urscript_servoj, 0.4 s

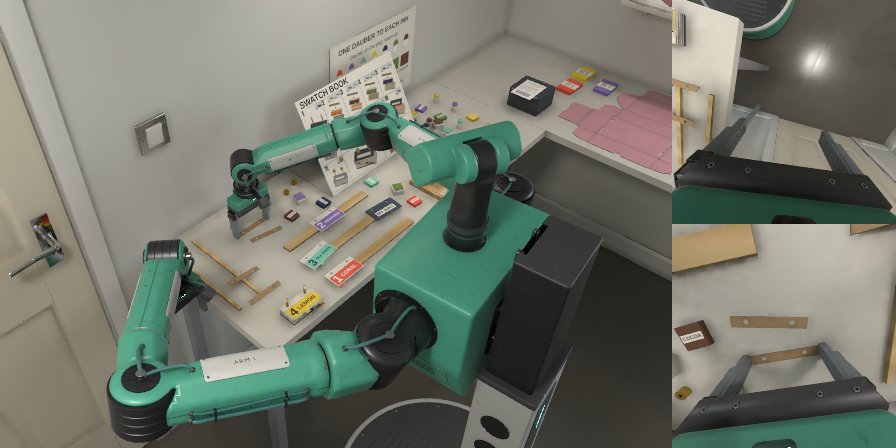R joints 91 14 -108 62 -80 75 -127, 725 -82 812, -1 0 -100, 11 99 0, 99. L joints 109 59 -112 110 -83 80 -131, 542 321 915, 0 -1 -100, -1 100 -1, 106. Torso joints 557. Base. Camera -286 839 2055, 45 -58 -68, -79 -61 0
servoj([1.5889, 0.2498, -1.8881, 1.0907, -1.4044, 1.3026, -2.2197]) # right
rq_move(24) # right
servoj([1.8985, 1.0330, -1.9627, 1.9252, -1.4444, 1.4039, -2.2872]) # left
rq_move(8) # left
set_torso([0.557])
set_base([0.000, 0.000, 0.0000])

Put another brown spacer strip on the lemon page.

servoj([1.6568, 0.2699, -1.8592, 1.1422, -1.3802, 1.3666, -2.1942]) # right
rq_move(31) # right
servoj([1.8992, 1.0341, -1.9626, 1.9267, -1.4445, 1.4041, -2.2869]) # left
set_base([0.000, 0.000, -0.0003])
